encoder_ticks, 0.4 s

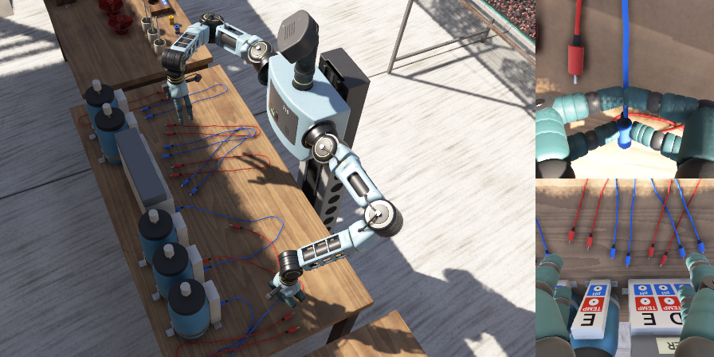R joints 65 74 -53 125 -88 105 139, 382 -289 244, 0 0 -100, 0 100 0, 112, tips 19 -66 131, 19 66 131, -19 66 131, -19 -66 131. L joints 48 98 -82 114 -99 57 -54, 315 459 34, 0 0 -100, 30 -96 0, 0, tips 19 4 107, 19 -6 107, -19 -11 107, -19 11 107. Torso joints 724. Base. Camera 749 1036 1626, -30 -52 -80, -90 44 5
2789,2888,1448,3467,1048,3240,3628,112,19,-66,131,19,66,131,-19,66,131,-19,-66,131,2595,3168,1118,3342,920,2698,1430,0,19,4,107,19,-6,107,-19,-11,107,-19,11,107,724,0,0,2048

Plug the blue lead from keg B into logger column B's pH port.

2787,2889,1447,3467,1047,3237,3627,112,19,-66,131,19,66,131,-19,66,131,-19,-66,131,2649,3050,1144,3456,840,2830,2018,1,19,-7,96,19,12,90,-19,7,90,-19,-8,91,724,0,0,2048
